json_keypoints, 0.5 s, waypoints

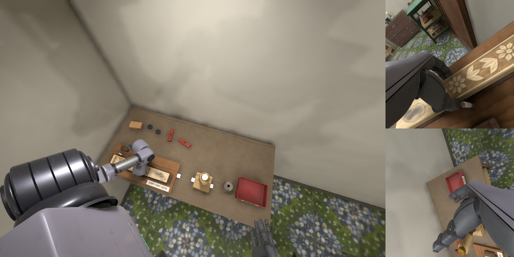R 356 -171 1130, 60 80 -8, 33 -34 -88, 96, tips 15 -12 123, 26 105 124, 5 106 125, -16 106 122, -40 102 103. L 76 405 827, 7 9 -99, 85 52 10, 52, tips 15 -12 124, 23 -79 125, 5 -79 125, -12 -43 56, -28 -40 51. Base. Head 50 63. Camera 201 48 1780, 29 35 -89, 77 -64 0
{"right": {"points": [284.1, -266.7, 1140.2, 337.2, -151.5, 1181.1, 375.2, -191.1, 1079.0], "thumb": [15.0, -12.1, 123.1], "index": [25.9, 105.4, 124.4], "middle": [5.0, 106.3, 125.3], "ring": [-16.1, 106.2, 121.7], "little": [-39.7, 102.0, 103.2]}, "left": {"points": [67.5, 394.3, 946.6, 106.0, 423.3, 831.0, 45.3, 385.8, 823.7], "thumb": [15.2, -12.0, 124.4], "index": [23.4, -78.8, 125.4], "middle": [5.0, -78.7, 125.1], "ring": [-11.8, -42.9, 56.0], "little": [-27.8, -40.2, 50.5]}, "base": [0.0, 0.0, 0.000], "head": [0.872, 1.100]}

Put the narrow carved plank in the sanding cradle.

{"right": {"points": [284.0, -266.3, 1140.1, 337.0, -151.1, 1181.1, 375.1, -190.6, 1078.9], "thumb": [15.0, -12.0, 123.1]}, "left": {"points": [68.9, 392.8, 943.9, 96.4, 416.7, 826.1, 48.3, 386.5, 822.4], "thumb": [18.1, -49.0, 114.5], "index": [21.4, -59.4, 121.5], "middle": [5.0, -59.4, 119.4], "ring": [-11.7, -43.0, 56.1], "little": [-27.6, -40.3, 50.5]}, "base": [-0.1, 0.0, 0.000]}
